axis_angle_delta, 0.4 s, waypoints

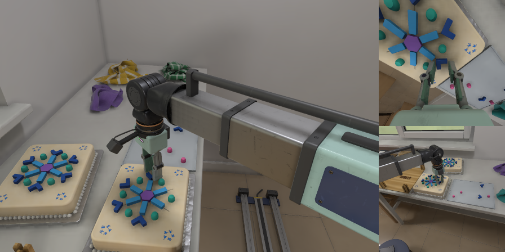R 684 194 72, 0 0 -100, 99 17 0, 30. Base. Camera 208 379 538, 72 -44 -54, -51 -86 3

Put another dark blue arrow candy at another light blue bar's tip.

position: 5.2 -1.9 2.7; rotation: 0.00 -0.02 -1.00 2.6
base: 0.0 0.0 0.0
